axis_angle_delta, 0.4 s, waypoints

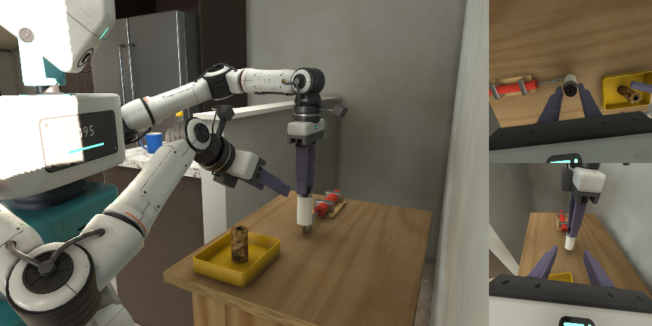R 488 169 162, 42 73 -53, 87 -50 0, 63. L 551 279 134, 0 0 -100, -25 -97 1, 38. Base. Camera 641 -568 391, -27 94 -22, 96 28 -2

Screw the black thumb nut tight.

right position: 0.1 -0.1 0.1; rotation: 0.20 -0.89 -0.40 0.3
left position: 0.0 0.0 0.0; rotation: 0.01 -0.02 1.00 22.6
base: 0.0 0.0 0.0
